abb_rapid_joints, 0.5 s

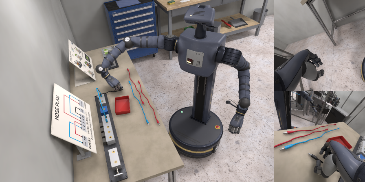R joints 96 68 -122 60 -38 87 79, 448 -492 883, -20 2 -98, 8 100 0, 11, tips 18 28 106, 17 66 107, 6 43 74, -10 41 66, -22 39 60. L joints -51 5 27 120 44 -41 -31, 202 363 659, 0 0 -100, -100 0 0, 15, tips 15 -32 124, 21 -62 125, 4 -62 126, -12 -63 122, -28 -65 109. Torso joints 671. Base. Camera 1255 518 1936, -53 -53 -66, -61 78 -13
T_ROB_R: MoveAbsJ [96.4,67.5,-122.0,59.6,-38.5,86.7,78.9], vmax, fine, tool0;
T_ROB_R: g_MoveTo 11.1;
T_ROB_R: Set_thumb [17.7,28.5,106.5];
T_ROB_R: Set_index [17.5,65.8,107.3];
T_ROB_R: Set_middle [6.5,43.4,73.9];
T_ROB_R: Set_ring [-10.0,40.7,65.8];
T_ROB_R: Set_little [-21.6,38.8,59.7];
T_ROB_L: MoveAbsJ [-51.5,5.5,27.1,120.4,44.1,-41.2,-31.3], vmax, fine, tool0;
T_ROB_L: g_MoveTo 15.1;
T_ROB_L: Set_thumb [15.1,-31.7,124.2];
T_ROB_L: Set_index [21.0,-61.8,125.5];
T_ROB_L: Set_middle [4.1,-61.8,125.6];
T_ROB_L: Set_ring [-12.5,-62.8,121.7];
T_ROB_L: Set_little [-27.7,-64.9,109.2];
Set_torso [670.8];
Set_base [0.0,0.0,0.0];

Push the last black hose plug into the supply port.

T_ROB_R: MoveAbsJ [94.3,73.0,-121.7,66.4,-37.4,73.6,86.5], vmax, fine, tool0;
T_ROB_R: Set_index [17.5,65.9,107.3];
T_ROB_R: Set_middle [6.5,43.5,74.1];
T_ROB_R: Set_ring [-10.1,40.8,65.3];
T_ROB_R: Set_little [-21.2,39.3,59.3];
T_ROB_L: g_MoveTo 15.2;
T_ROB_L: Set_thumb [15.4,-31.1,124.8];
T_ROB_L: Set_index [21.0,-61.7,125.5];
T_ROB_L: Set_middle [4.1,-61.9,125.7];
T_ROB_L: Set_ring [-12.5,-63.0,121.8];
T_ROB_L: Set_little [-27.7,-65.2,109.0];
